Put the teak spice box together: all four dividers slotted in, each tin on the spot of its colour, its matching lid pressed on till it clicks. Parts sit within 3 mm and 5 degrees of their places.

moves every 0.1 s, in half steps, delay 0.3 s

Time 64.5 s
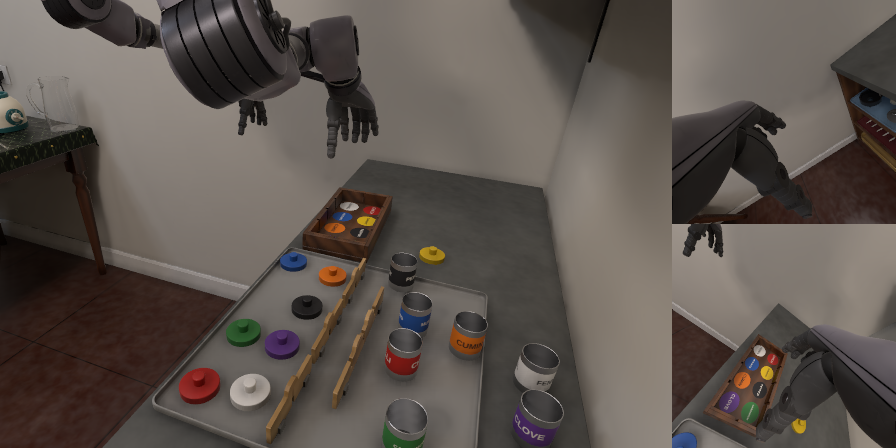C528 R511567455500600500533500594096t515488623i526605624m505606625r484606622l460602603e480514354 L448587548500600500467500406096t515512623i526395624m505394625r484394622l460398603e383509473

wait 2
Rr501490501l500498501
Rr504458494l505476507
Rr505437467l511447495
Rr503450447l512440467
Rr501478458l507462454
Rr500496480l501490466
Rr500499493l499502485
Rr500500495l500501494
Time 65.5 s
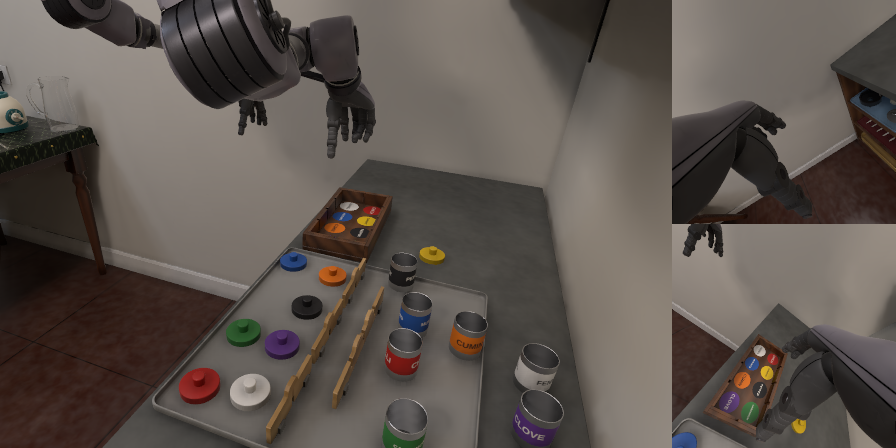C528 R511567455500600500533500594096t515488623i526605624m505606625r489550602l469560606e480514354 L448587548500600500467500406096t515512623i526395624m505394625r484394622l460398603e383509473

Rr500501496 B502500496
B508500484
Rl500500499 B516499468
B523498454
B529497442
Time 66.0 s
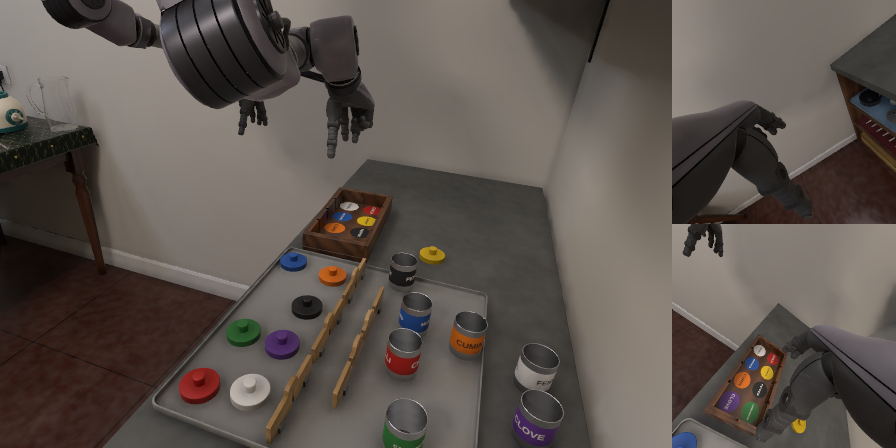C528 R511567455500600500534500594096t515488623i526605624m505606625r489540567l473538561e480514354 L449587548500600500466500406096t515512623i526395624m505394625r484394622l460398603e383509473

B532496434
B535496430
B534496433
B532497436
B528497442
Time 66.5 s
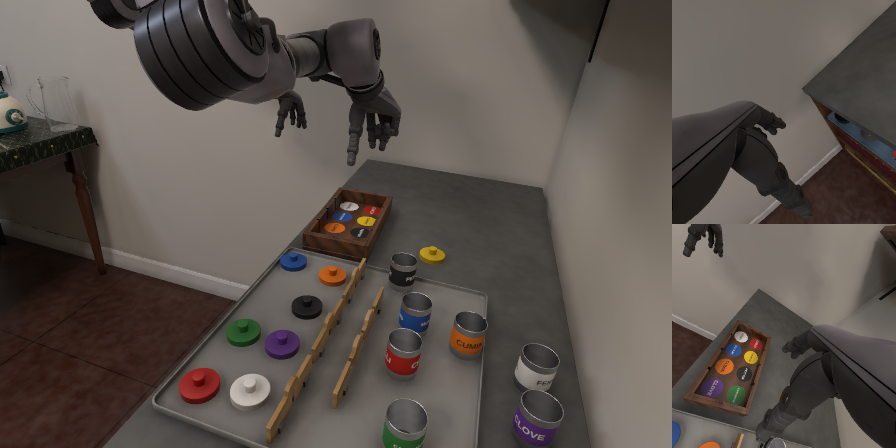C528 R524567444500600500550500586096t515488623i526605624m505606625r489540566l473538560e476513350 L480587547500600500450500414096t515512623i526395624m505394625r484394622l460398603e402509485

B522498453
B515498467
B508499484
hold
hold
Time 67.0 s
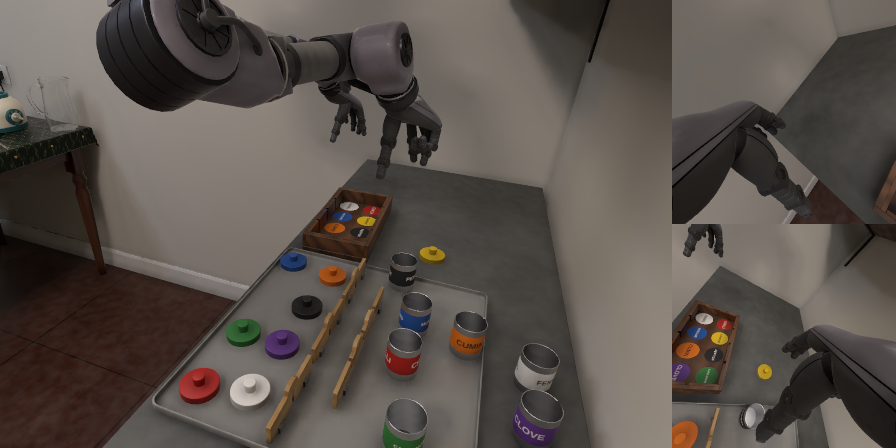C528 R538567427500600500569500573096t515488623i526605624m505606625r489540566l473538560e469513347 L519587538500600500431500427096t515512623i526395624m505394625r484394622l460398603e429509495

hold
hold
hold
hold
R500506500 L500506500e500506500
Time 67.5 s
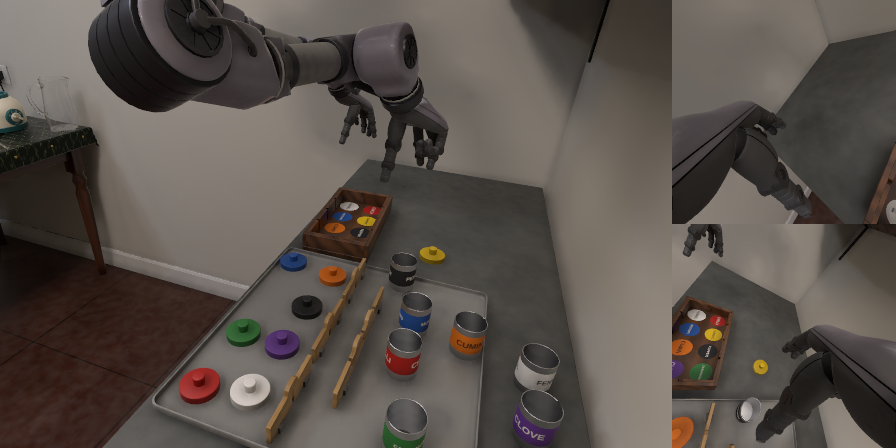C528 R539567425500600500571500571096t515488623i526605624m505606625r489540566l473538560e468514346 L523587536500600500429500429096t515512623i526395624m505394625r484394622l460398603e432509496

R500520500e500520500 L500520500e500520500
R500532500e500532500 L500532500e500532500
R500534500e502534498 L500534500e500536498
R500524500e502524498 L500522500e500528498
L500510500
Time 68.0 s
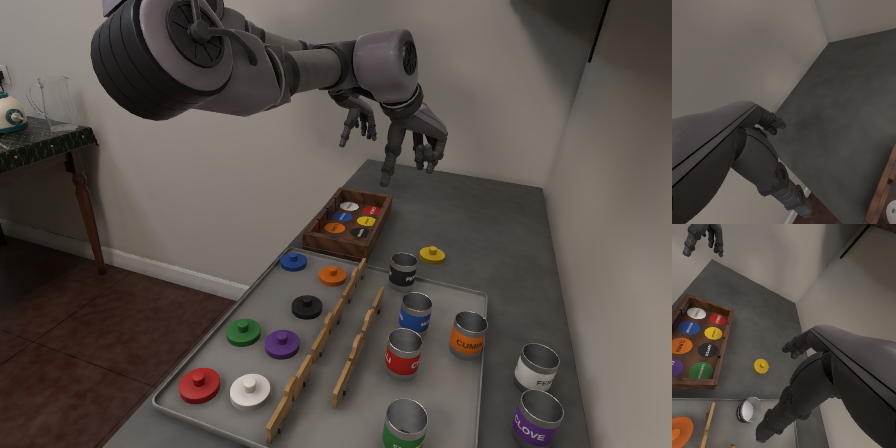C528 R539571425500600500571500571096t515488623i526605624m505606625r489540566l473538560e468516347 L523590536500600500429500429096t515512623i526395624m505394625r484394622l460398603e432511496

hold
hold
hold
hold
R495506497500490500500t500502501i500498501m500498500 L482506512502496502500
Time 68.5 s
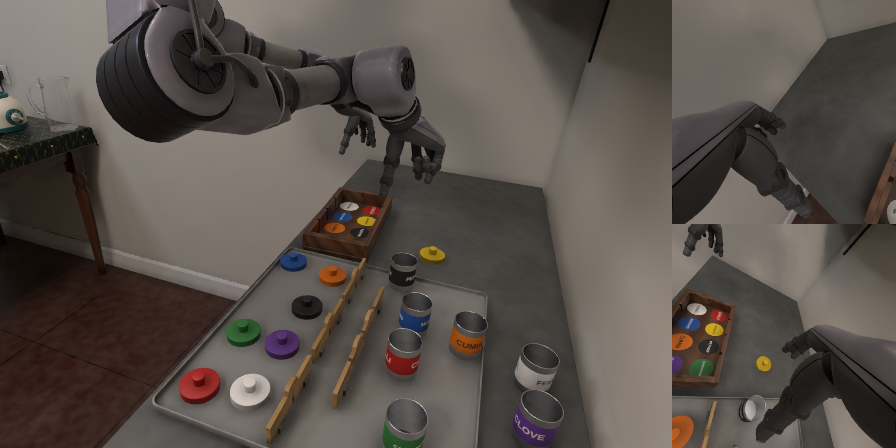C528 R539575425500600500571500571096t515488623i526605624m505606625r489540566l473538560e468521347 L523594536500600500429500429096t515512623i526395624m505394625r484394622l460398603e432516496

R490512494500478500500t500506501i499495501m500494500 L463516529503494503500
R484516491500470500500t500509501i499491501m500491500 L438526543505490505500
R484518491500464500500t500510501i499490500m500490500 L422528553508488506500
R483520489500464500500t500510500i499490500m500489500 L415528550508488506500
R483520489500462500500t500510500i499490500m500489500 L413524550508488506500
R482520492500464502500t500511500i499490500m500489500 L413520548508488508500
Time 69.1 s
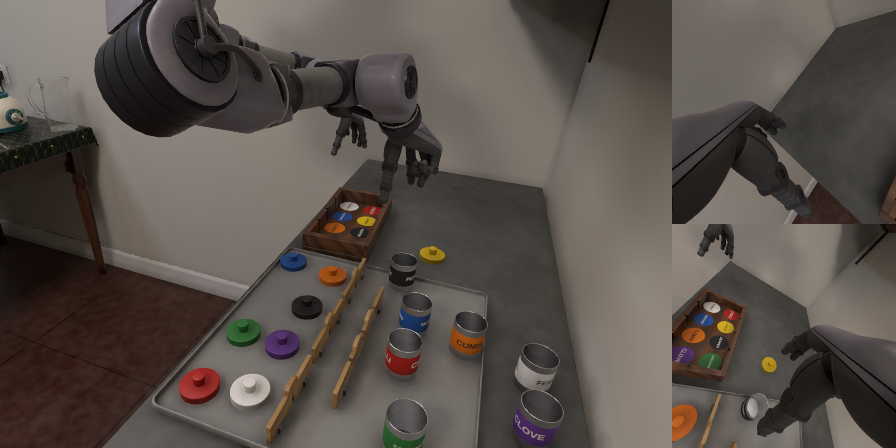C528 R537577424500600500560500580091t515494624i525599626m505601625r489540566l473538560e470518343 L516597542498600502433500426096t515512623i526395624m505394625r484394622l460398603e427520496

R484520491500464502500t500511500i499490500m500489500 L412518545508488508500
R484520491500462500500t500511500i499490500m500489500 L405514544510488508500
R482520492500464500500t500510500i499489500m500489500 L404510538510490510500
R483520489500464500500t500510500i499489500m500489500 L402506537510492510500
R483520489500462500500t500510500i499489500m500489500 L399502535512492509500
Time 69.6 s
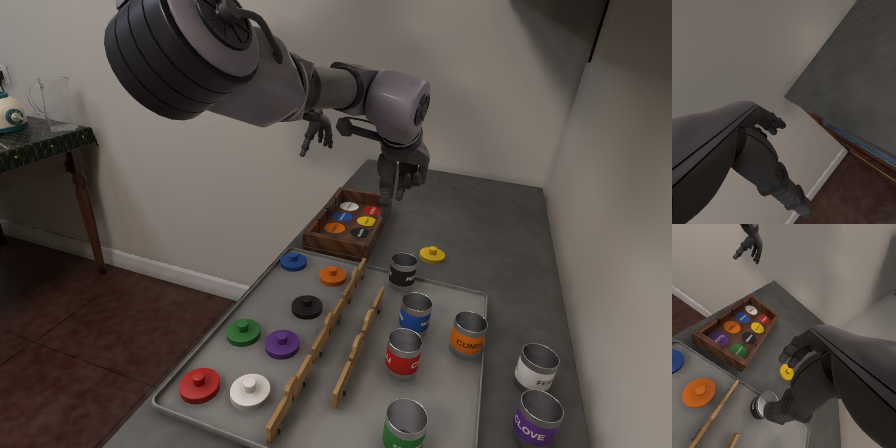C528 R533582421500600500528500596058t515510625i524583626m505583625r489540566l473538560e476512339 L491603556490599509442502419096t515512623i526395624m505394625r484394622l460398603e412529495

R483520487500462502500t500509500i499494500m500495500 L400498531512492509500
R485518487500464500500t500503500i500496500m500496500 L403492526512494509500
R485518481500462500500t500503500 L401486522512494509500
R485518477500462500500t500507498i500495499m500495499r500500499l500500499 L402482518513494511500
R487516470500462500500t500501500i500499500m500499500r500501500l500500499 L403476514513496511500
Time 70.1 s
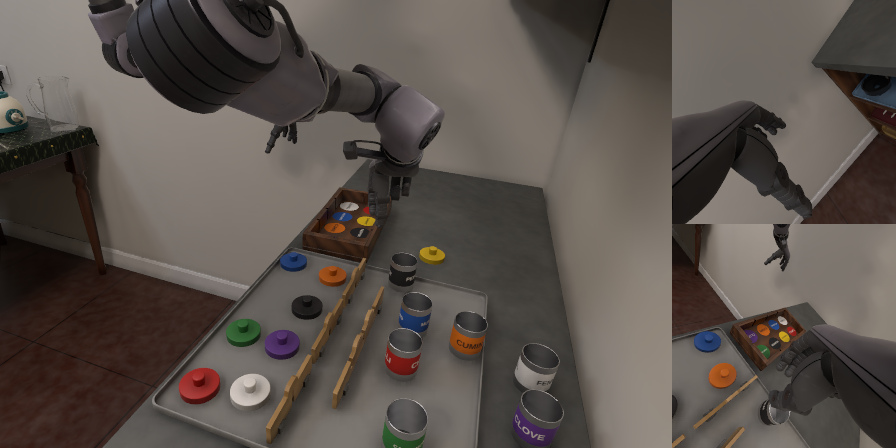C528 R528588418500600500493500600026t515525625i522567626m505567625r489540566l473538560e481511339 L464604566481597518448506415096t515512623i526395624m505394625r484394622l460398603e393535493

R488514466500464500500t499500500r500500501l500500501 L410472510513498511500
R487514460500464500500t500498501i500502500r500500501l500500501 L424474507512500509500
R489514453498462500500 L448478504510500506500
R492514448498462500500 L474488502
R494512444500462500500
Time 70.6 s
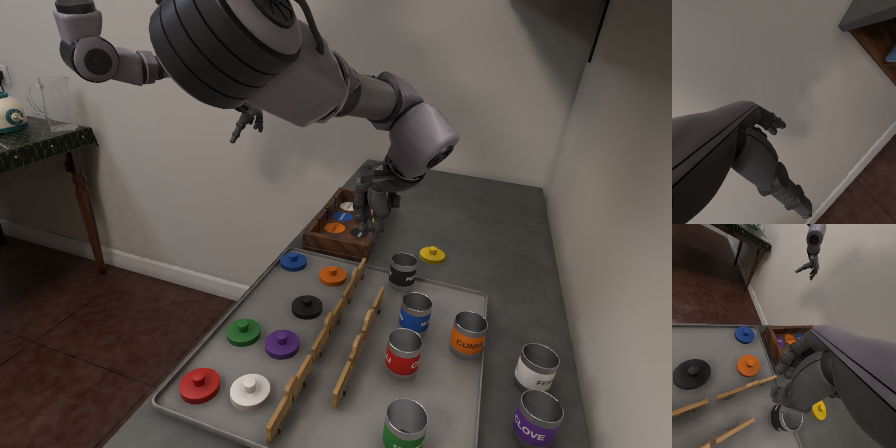C528 R524593411500600501459500591020t515529624i522564626m505564625r489540566l473538559e485509339 L437598571471591529451512414096t515512623i526395624m505394625r484394622l460398603e372537490

R492510436500464500500 L500500500500500502500
R491510432498464500500
R492510430498462502500
R492510428500464502500 L500500500
R494508428500464500500
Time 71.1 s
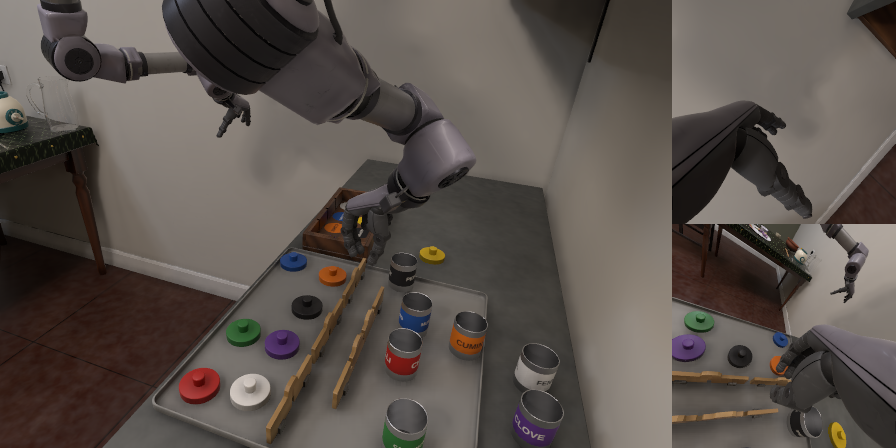C528 R521596397501600501430500571021t515529625i522565625m505565625r489540567l473538560e488505337 L429595571469589533450514414096t515512623i526395624m505394625r484394622l460398603e366536489

R494510428498462500500
R495520433498466500500
R495532442500472500500
R496542464500482498500
R497546488498492498500
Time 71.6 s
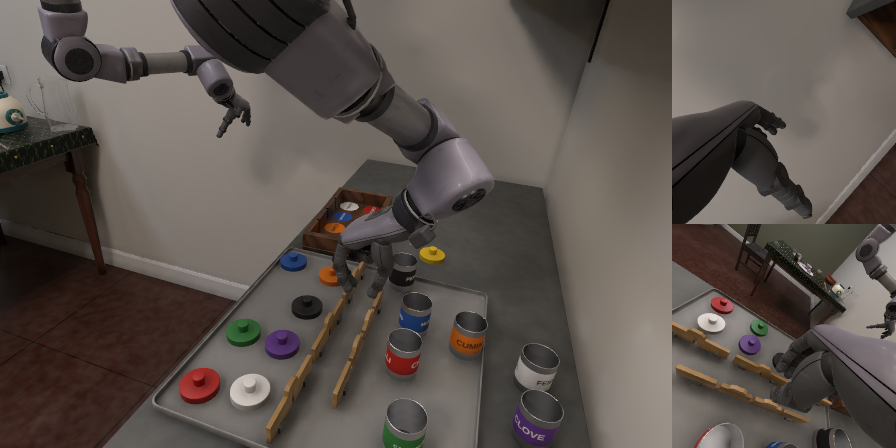C528 R519598379500600501411500545021t515529625i522565625m505565625r489540567l473538560e490502335 L429595571468589533450514414096t515512623i526395624m505394625r484394622l460398603e366536489

R500530500
R500510502
hold
hold
hold
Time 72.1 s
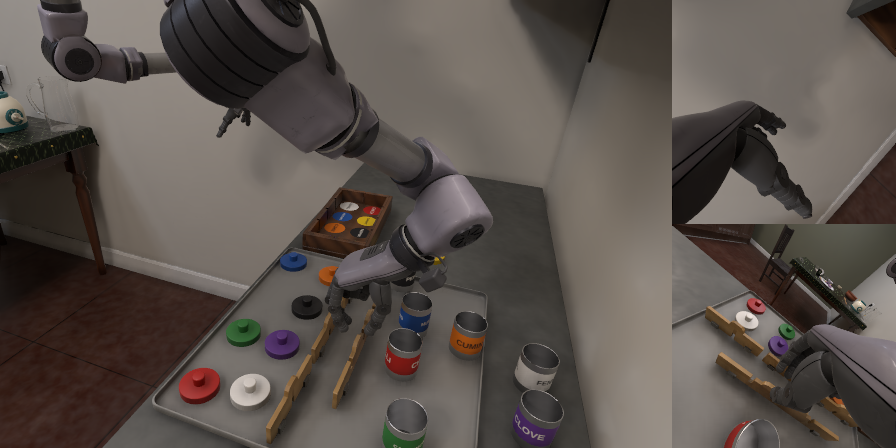C528 R518608369500600500404500528021t515529625i522565625m505565625r489540567l473538560e486510340 L429595571468589533450514414096t515512623i526395624m505394625r484394622l460398603e366536488

hold
R500514502
R502526502t500503500i500499500m500498500
R501532504500500502500t500506500i500495500m500495500
R500530502t500506500m500495500
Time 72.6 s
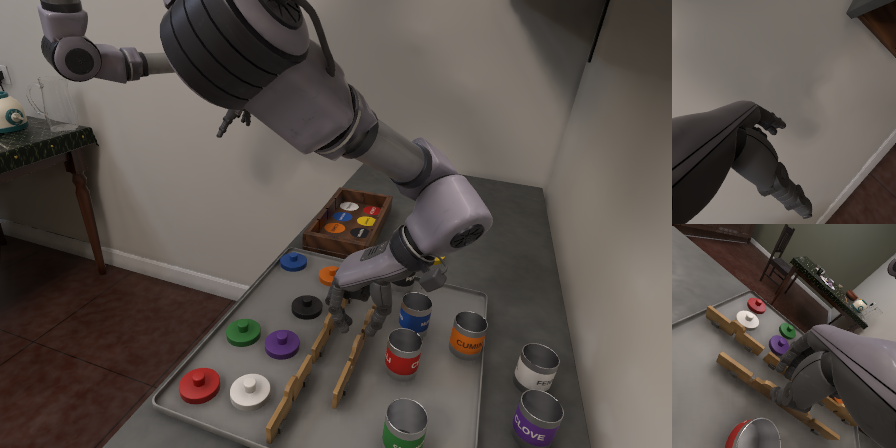C528 R519609368500600500404500528021t515529625i522565625m505565625r489540567l473538560e486510340 L429595571468589533450514414096t515512623i526395624m505394625r484394622l460398603e366536489

R500526500t500506500i500495500m500495500
R500518498t500505500i500495500m500495500
R500508500t500505500i500495500m500495500
Rt500505500i499495500m500494500
Rt500501500i499494500m500497500
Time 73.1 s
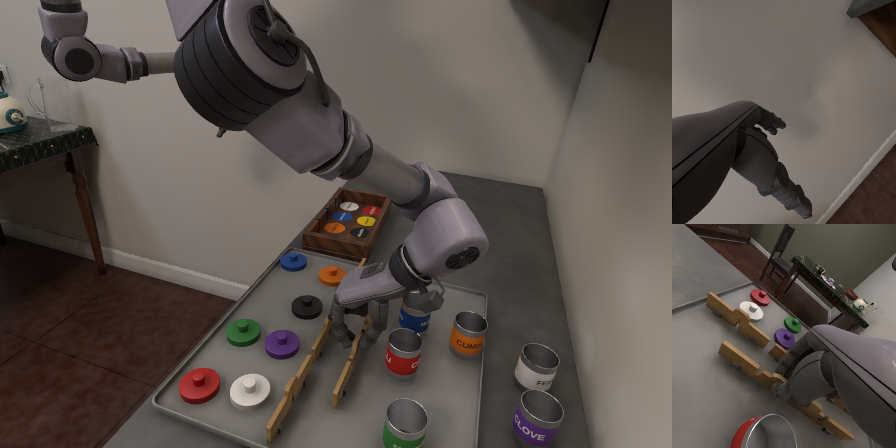C528 R519617369499600500404499528008t515536625i522560625m505559626r489540567l473538560e485517348 L429595571468589533450514414096t515512623i526395624m505394625r484394622l460398603e366536488

Rt501510496i500496498m500496497r500500499l500500499
Rt503526488i499489494m500490493r500500497l500500498
Rt505539479i499483491m500484490l500500497
R500496500t506539477i498480490m500481489r500500497
R502474500t506538478r500500497l500500498
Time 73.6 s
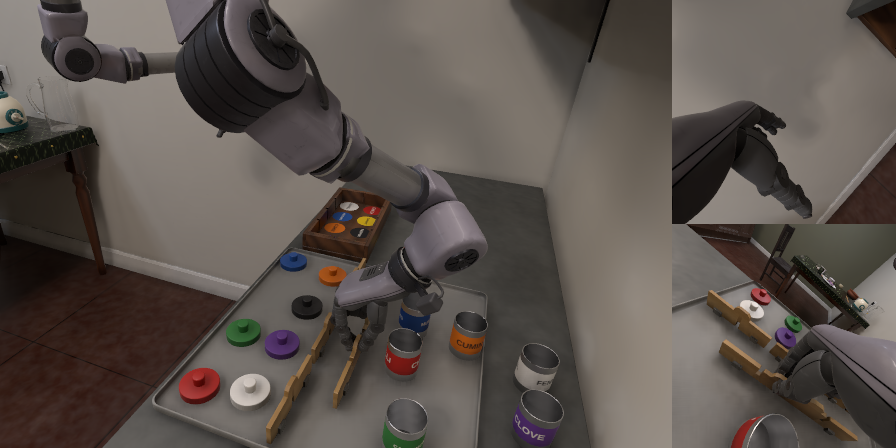C528 R519617369499600500404499528002t515538625i521555626m505554625r489540566l473538559e485518349 L429595571468589533450514414096t515512623i526395624m505394625r484394622l460398603e366536489

R502450500r500500497l500500498
R500438502r500500497l500500498
R500434508r500500497l500500498
R499436521
R499442533i498479490r500501497l500501498
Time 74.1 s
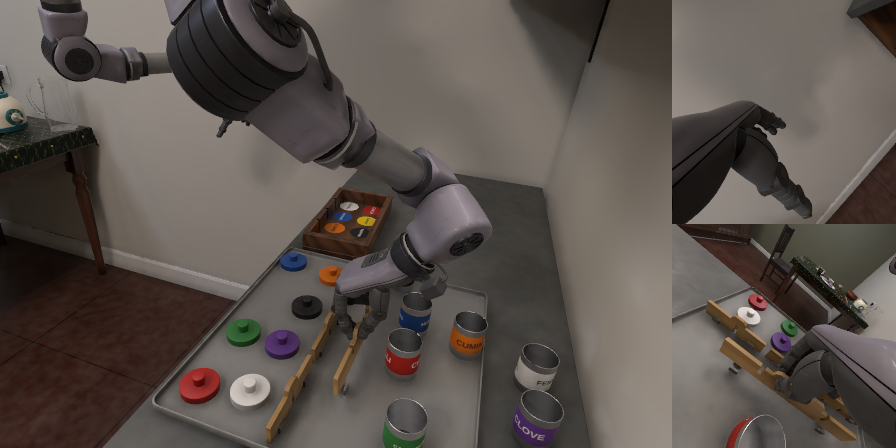C528 R519610369500600500404500528000t515541624i521556625m505555625r489540561l473538556e485513344 L429595571468589533450514414096t515512623i526395624m505394625r484394622l460398603e366536489

R498448556
R498460574
R498478593500498500500r500501499l500501498
R498496601
R498508607
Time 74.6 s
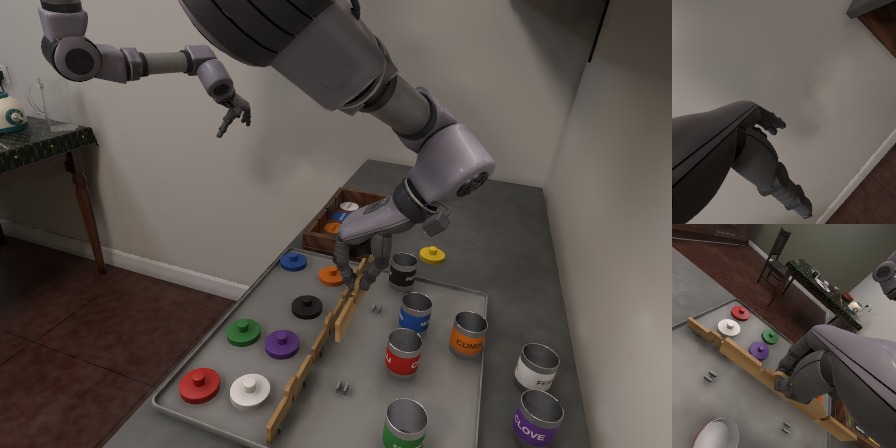C528 R519594379500600500404500528000t515541624i521556625m505555625r488541557l473538553e491500334 L429595571468589533450514414096t515512623i526395624m505394625r484394622l460398603e366536489

R499512605502498500500
R499512605
R499512605
R500514607
R499514605500498500500
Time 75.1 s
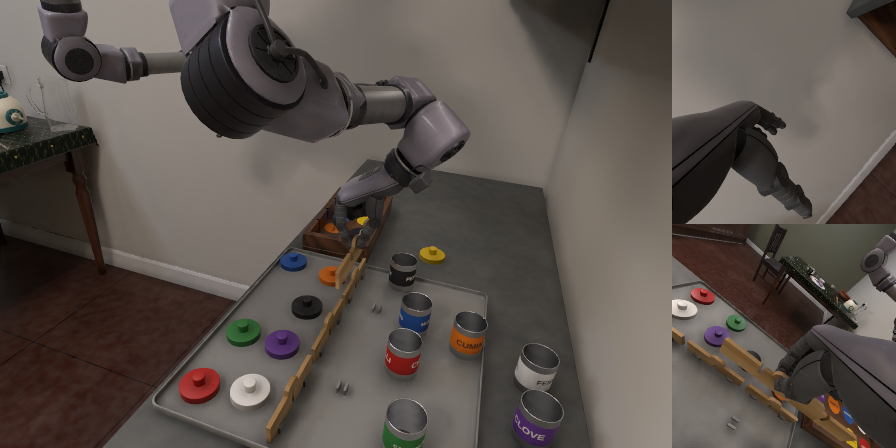C528 R518594404500600500404500527000t515541624i521556625m505555625r488542556l472539551e484520353 L429595571468589533450514414096t515512623i526395624m505394625r484394622l460398603e366536488

R498512607
R497512605
R499512603500498498500
R499512605
R500512607
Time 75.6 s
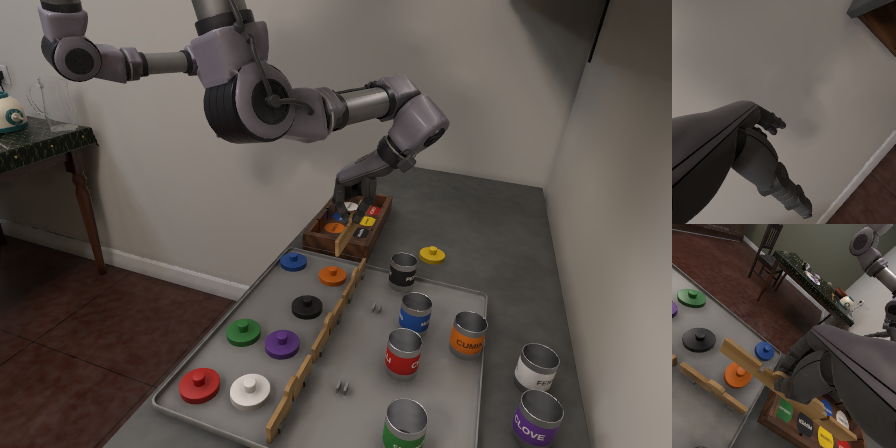C528 R518597436499600501403499526000t515541624i521556625m505555625r488542556l472539551e479534385 L429595571468589533450514414096t515512623i526395624m505394625r484394622l460398603e366536488

R500510600
R500508582
R499506558
R498504529500498500500t507537479r500501500l500501500
hold
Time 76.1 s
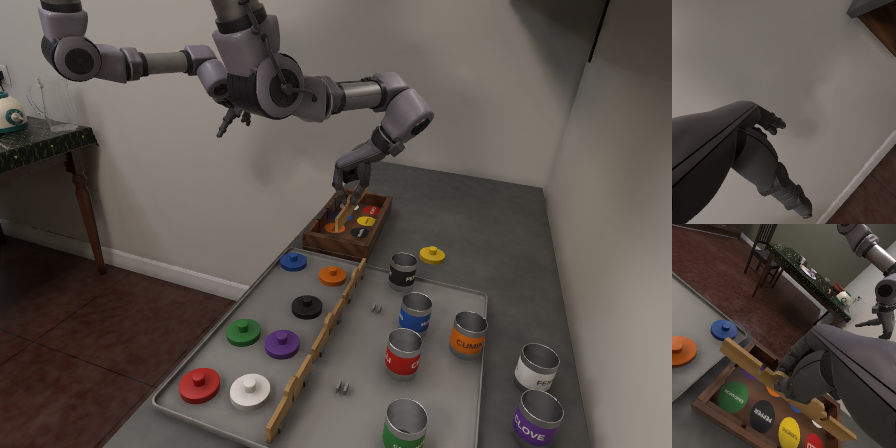C528 R517601462500600500403500525000t515541624i521556625m505555625r488542556l472539551e480533415 L429595571468589533450514414096t515512623i526395624m505394625r484394622l460398603e366536488

hold
hold
hold
hold
R502504498505500503500
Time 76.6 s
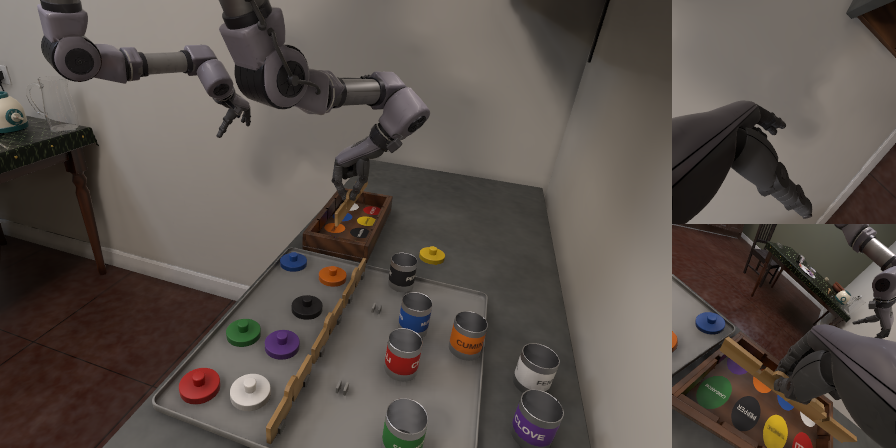C528 R517601470500600500403500524000t515541624i521556625m505555625r488543556l472540551e481530423 L429595571468589533450514414096t515512623i526395624m505394625r484394622l460398603e366536488

R503512497510498506500
R505520497508498506500
R504522499505498505500
R500514498
hold
R500500500
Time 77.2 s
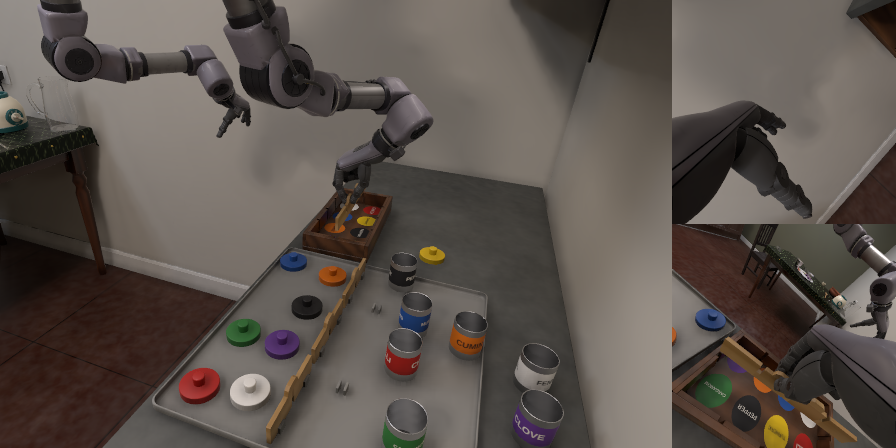C528 R518604469496600505403495523000t515541624i521556625m505555625r488543556l472540551e484530422 L429595571468589533450514414096t515512623i526395624m505394625r484394622l460398603e366536489

hold
hold
R500504500
R500510500
R500512500
R500510500
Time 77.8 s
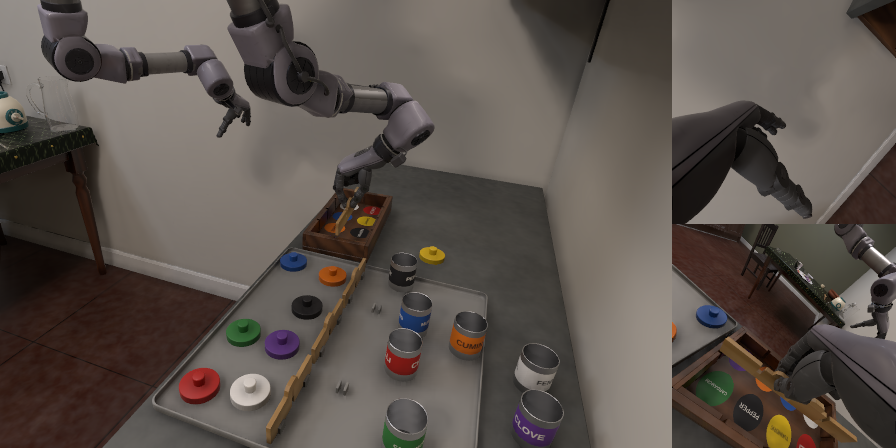C528 R518606469495600506403494522000t515541624i521556625m505555625r488543556l472540551e485529422 L429595571468589533450514414096t515512623i526395624m505394625r484394622l460398603e366536489

R500508500498500500500
R500508500496500501500
R500510502
R500510502
R500510500
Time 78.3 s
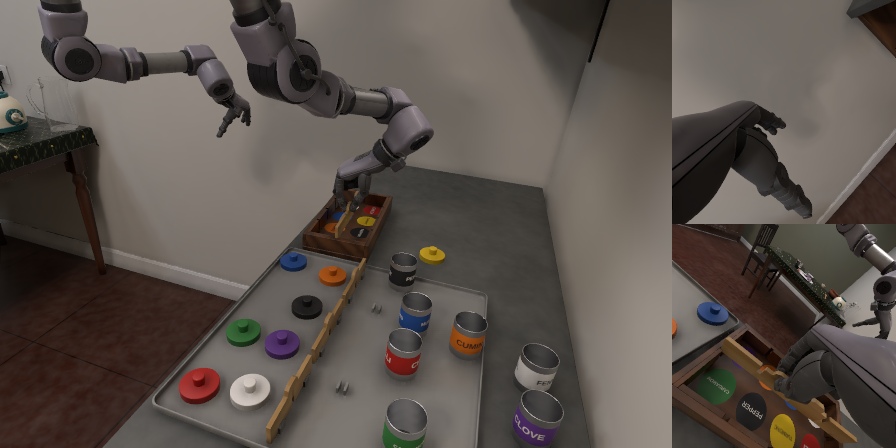C528 R518609469495600505403494522000t515541624i521556625m505554625r488543556l472540551e486528424 L429595571468589533450514414096t515512623i526395624m505394625r484394622l460398603e366536489

R500510500
R500510500
R500510500
R500512500
R500512500
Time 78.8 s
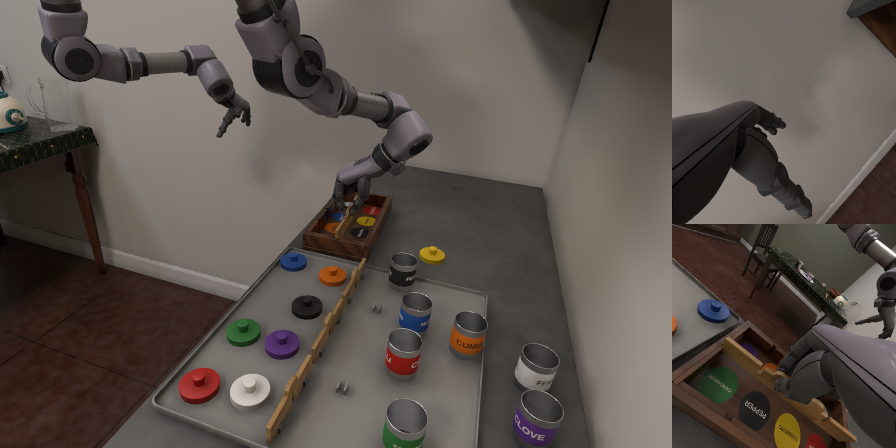C528 R518611469495600504403494522000t515541624i521556625m505555625r488543556l472540551e488527426 L429595571468589533450514414096t515512623i526395624m505394625r484394622l460398603e366536488

R500510500
R500510500
R502510500
R502510500
R500508500t507536479i498478489
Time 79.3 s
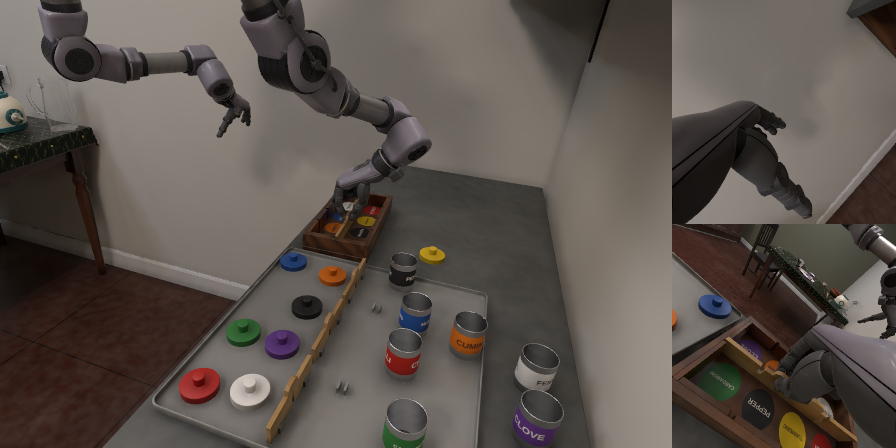C528 R518614469495600504403494522000t515541624i521556625m505555625r488543556l472540551e490525428 L429595571468589533450514414096t515512623i526395624m505394625r484394622l460398603e366536488

R500500500
hold
hold
hold
hold
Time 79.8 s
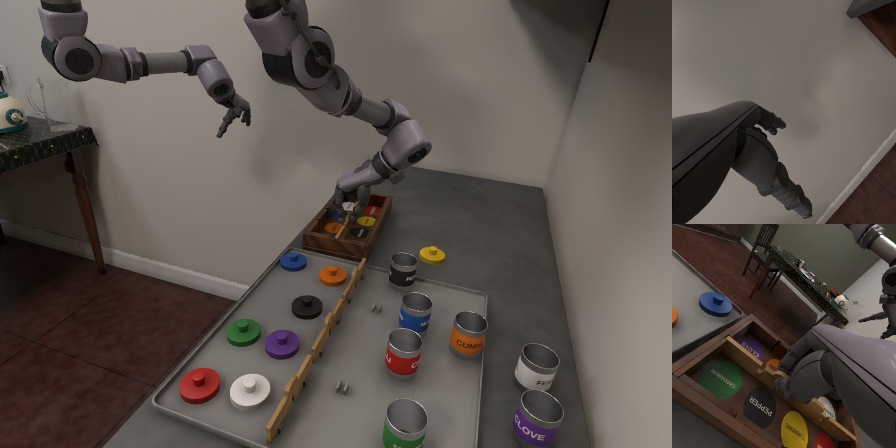C528 R518616469495600504403494522000t515541624i521556625m505555625r488543556l472540551e491524429 L429595571468589533450514414096t515512623i526395624m505394625r484394622l460398603e366536489

hold
Rt504525488i499485493m500487493
Rt501506498i500496499m500497499
Rt500499500i500501500m500501500
R500500498
Ri500501500
R500500500498500500500t500500499m500501500
Rt500497500i500503500m500503500
Rt500492500i501507499m500508499r500498504l500499503
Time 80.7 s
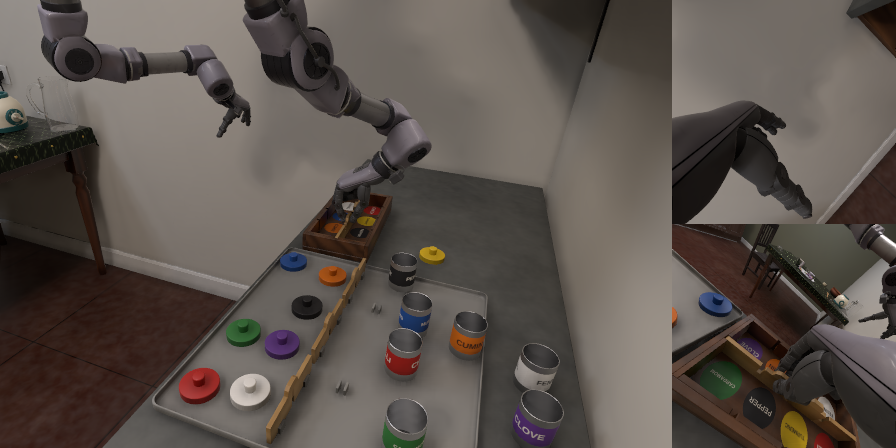C528 R518615469495600504403494522003t515538624i521557625m505556625r488543556l472540551e490525429 L429595571468589533450514414096t515512623i526395624m505394625r484394622l460398603e366536489

Rm500506500r500499505l501498505
Ri500503500r500499505l501498506
Rr500499505
Rr500499505l500500503
R500492498r500499504l500500502
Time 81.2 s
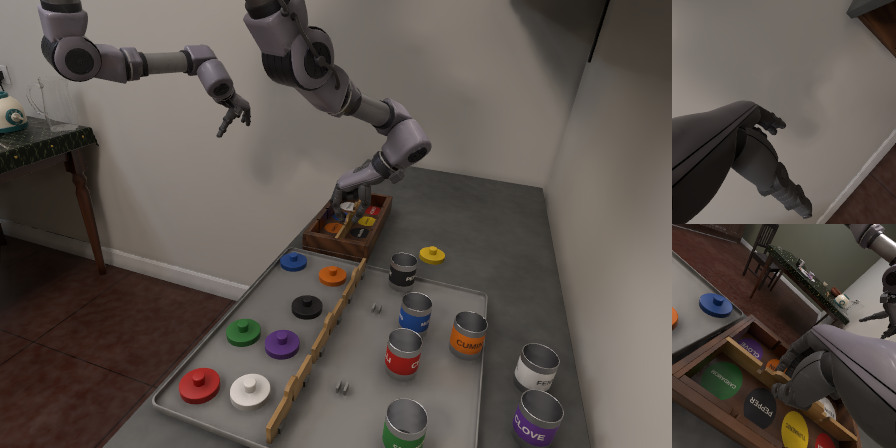C528 R518615469495600503403494522016t515532624i522563625m505563625r488541559l473539554e491524429 L429595571468589533450514414096t515512623i526395624m505394625r484394622l460398603e366536489

R501470494
R501454479
R504460452500502498500
R506476427497504497500t500498500i500501500m500501500
R506494410
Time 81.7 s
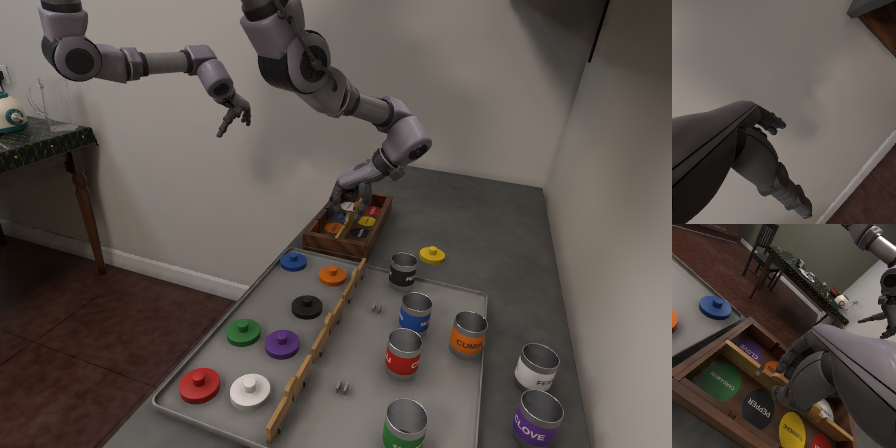C528 R518612469495600503403494522018t515530624i522564625m505564625r489540566l473538559e488526426 L429595571468589533450514414096t515512623i526395624m505394625r484394622l460398603e366536489

R509504402498502498500
R508510398497504497500
R508510398497504497500
R509510402498504498500
R510508410498504498500
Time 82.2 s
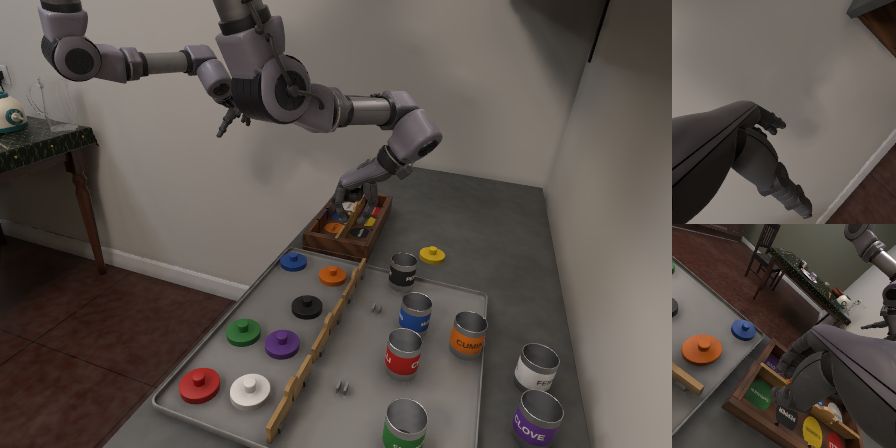C528 R520607449497600502403497524021t515529624i522564625m505565625r489540566l473538559e483534406 L429595571468589533450514414096t515512623i526395624m505394625r484394622l460398603e366536489

R506506425498502498500
R503504450500502498500
R501502479
R501502496
hold
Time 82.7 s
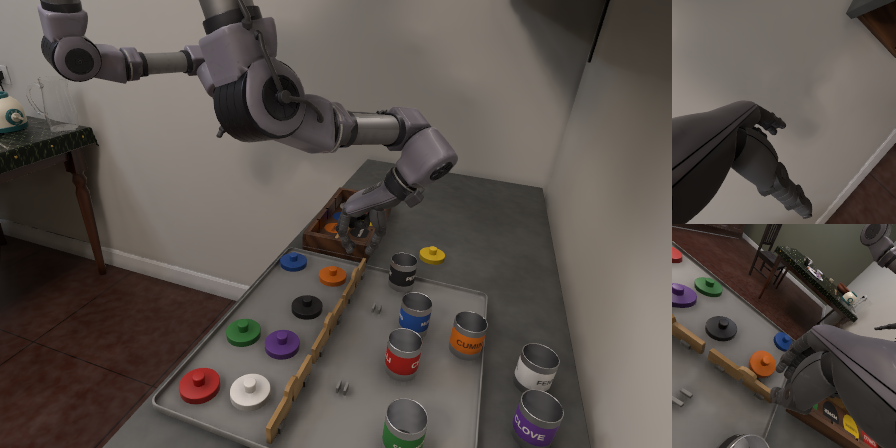C528 R522609425499600500404500528021t515528624i522565625m505565625r489540566l473538559e482533384 L429595571468589533450514414096t515512623i526395624m505394625r484394622l460398603e366536489

R500500500
R500504500
R500516502
R501528504t500502500i500498500m500497500
R500532502t500504500i500496500m500495500
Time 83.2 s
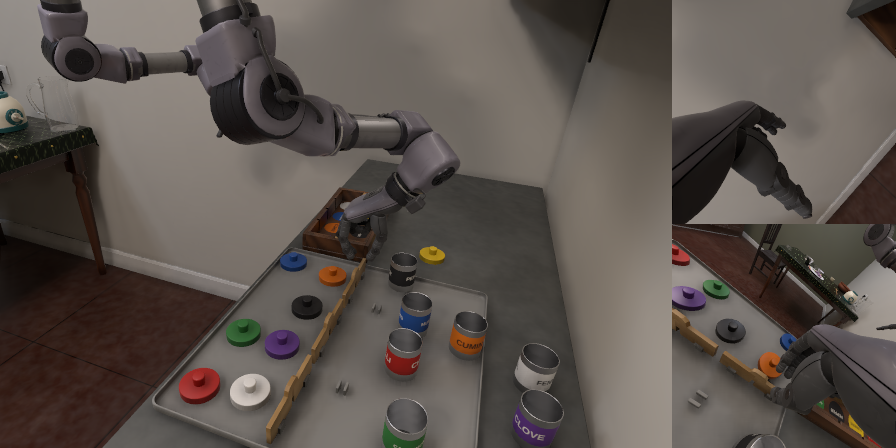C528 R522610421500600500404500529021t515528624i522565625m505565625r489540566l473538559e482532381 L429595571468589533450514414096t515512623i526395624m505394625r484394622l460398603e366536489

R500532500i500495500m500495500
R502524500t500504500i500495500m500494500
R500516500t500503500i500495500m500494500
R500508500t500503501i500495500m500494500
Rt500503501i500495500m500494500
